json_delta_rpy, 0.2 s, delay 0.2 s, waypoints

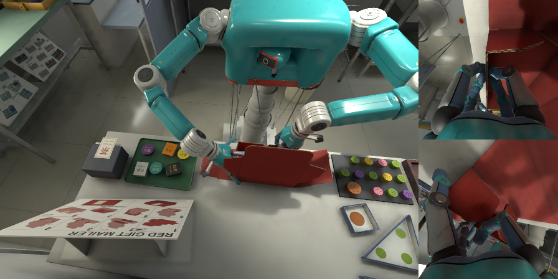R 483 -135 36, -8 69 -72, -100 -8 3, 126, tips 0 -79 120, -17 0 79, 0 96 108, -66 0 123. L 415 25 52, -4 -21 -98, 71 68 -17, 1, tips 0 5 121, 9 0 122, 0 -10 122, -5 0 123. Base. Camera 815 -180 732, -52 -9 -85, -11 99 -4

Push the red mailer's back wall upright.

{"right": {"position": {"x": -1.7, "y": 1.5, "z": 0.1}, "thumb": {"thumb_x": 0.0, "thumb_y": 3.0, "thumb_z": 2.0}, "index": {"index_x": 0.0, "index_y": 0.0, "index_z": -0.2}, "middle": {"middle_x": 0.0, "middle_y": 1.9, "middle_z": -1.8}, "ring": {"ring_x": 0.6, "ring_y": 0.0, "ring_z": -0.8}}, "left": {"position": {"x": 0.1, "y": 0.4, "z": -3.6}, "rotation": {"roll": -0.4, "pitch": 0.3, "yaw": 0.2}, "grip": 0.00, "thumb": {"thumb_x": -2.0, "thumb_y": -26.8, "thumb_z": -24.9}, "index": {"index_x": -27.0, "index_y": -1.0, "index_z": -20.0}, "middle": {"middle_x": -7.0, "middle_y": 33.0, "middle_z": -28.0}, "ring": {"ring_x": 41.0, "ring_y": 0.0, "ring_z": -59.0}}, "base": {"forward": 0.1, "left": 0.0, "turn_left": 0.0}}
